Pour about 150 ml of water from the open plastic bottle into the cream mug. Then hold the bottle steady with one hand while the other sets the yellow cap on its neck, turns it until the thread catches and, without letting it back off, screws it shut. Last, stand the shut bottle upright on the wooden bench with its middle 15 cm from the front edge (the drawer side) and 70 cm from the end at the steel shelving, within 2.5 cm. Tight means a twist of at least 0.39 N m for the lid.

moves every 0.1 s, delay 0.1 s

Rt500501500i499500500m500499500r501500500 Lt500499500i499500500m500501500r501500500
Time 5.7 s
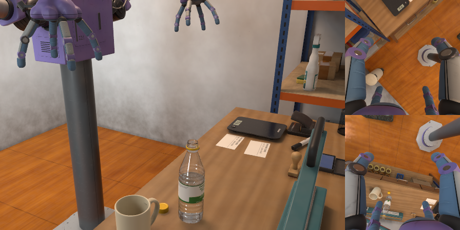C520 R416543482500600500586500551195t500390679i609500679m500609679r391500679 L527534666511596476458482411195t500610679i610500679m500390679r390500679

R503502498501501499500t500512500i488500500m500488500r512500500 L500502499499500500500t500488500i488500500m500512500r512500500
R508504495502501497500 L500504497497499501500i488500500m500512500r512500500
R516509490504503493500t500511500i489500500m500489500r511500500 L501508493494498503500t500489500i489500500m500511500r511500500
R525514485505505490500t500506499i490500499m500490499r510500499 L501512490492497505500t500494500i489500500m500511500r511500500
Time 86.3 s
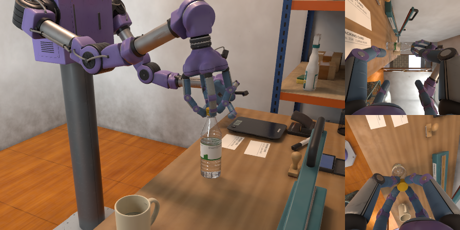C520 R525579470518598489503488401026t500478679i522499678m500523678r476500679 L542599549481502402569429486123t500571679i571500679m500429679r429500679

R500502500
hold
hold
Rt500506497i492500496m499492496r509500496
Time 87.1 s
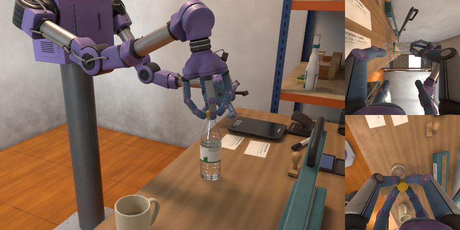C520 R525580469519598489503488401029t500476679i524500679m500525678r474500679 L542599549481502402569429486123t500571679i571500679m500429679r429500679

Rt500482500i520500500m500520500r482500500
Rt500485500i517500500m500517500r485500500
Ri512500500r489500500
Rm500503500
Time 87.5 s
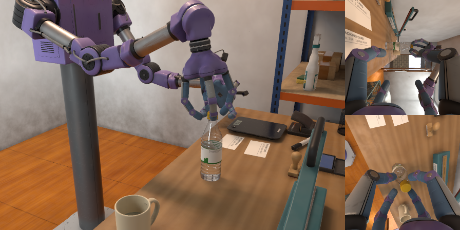C520 R525580470519598489503488401058t500461679i538500679m500539678r462500679 L542599549481502402569429486123t500571679i571500679m500429679r429500679

hold
hold
hold
R500498500
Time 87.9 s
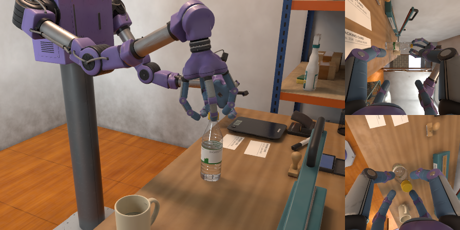C520 R525580470519598489503488401064t500459679i542500679m500542678r458500679 L542599549481502402569429486123t500571679i571500679m500429679r429500679

R500493500
R499486501499501499500
R494478503498501497500
R488472507497500495500
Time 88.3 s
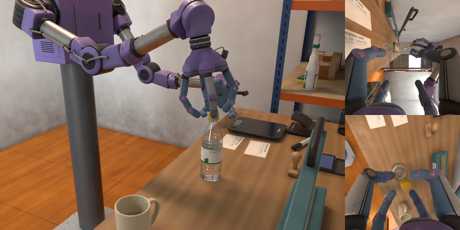C520 R525577470519597488502487401064t500459679i542500679m500542678r458500679 L542599549481502402569429486123t500571679i571500679m500429679r429500679

R482470511497500495500
R479472514497500495500
R479476514497500496500
R481481511498500497500
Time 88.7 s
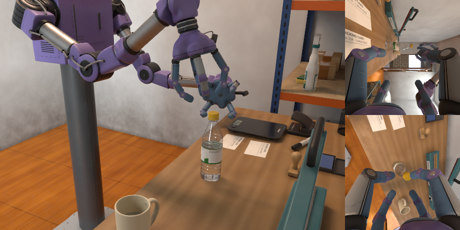C520 R518565474527595483501482402064t500459679i542500679m500542678r458500679 L543599549481502402569429486123t500571679i571500679m500429679r429500679

R487487508499500498500
R493493504500500499500
R497497502
hold
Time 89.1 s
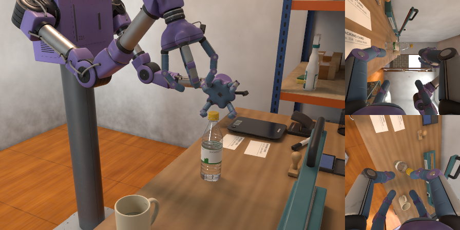C520 R512559477531593481500480402064t500459679i542500679m500542678r458500679 L542599549481502402569429486123t500571679i571500679m500429679r429500679

hold
hold
hold
hold
